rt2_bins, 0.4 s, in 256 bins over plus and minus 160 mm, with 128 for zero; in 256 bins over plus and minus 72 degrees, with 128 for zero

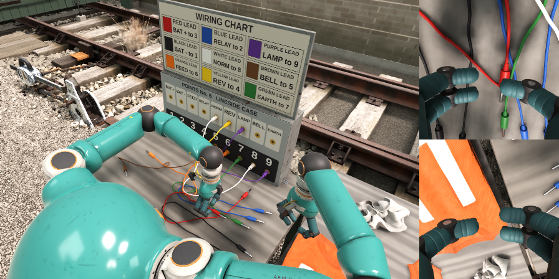R 398 -340 1003, 0 0 -100, 34 94 0, 21, tips 0 -19 130, 12 18 131, -12 19 130. L 371 -55 893, -1 1 -100, 100 3 -1, 21, tips 0 20 129, 12 -19 131, -12 -18 130. Base. Camera -148 -447 1705, 63 48 -62, 61 -79 1

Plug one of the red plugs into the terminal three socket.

0 128 128 128 128 128 128 214 128 128 128 128 128 128 128 128 128 138 123 125 128 128 124 222 128 125 127 128 130 127 128 130 127 128 128 128
